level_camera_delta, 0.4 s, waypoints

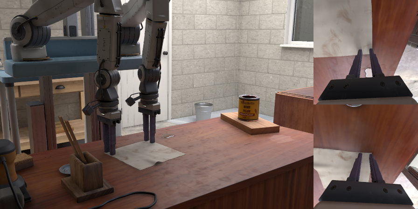R -159 390 1040, 0 100 0, -67 0 74, 22. L -29 390 1158, 0 100 0, -67 0 74, 22. Camera 403, 0 22 98, 100 0 0

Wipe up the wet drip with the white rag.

R500503500500500500497 L500503500500500500494
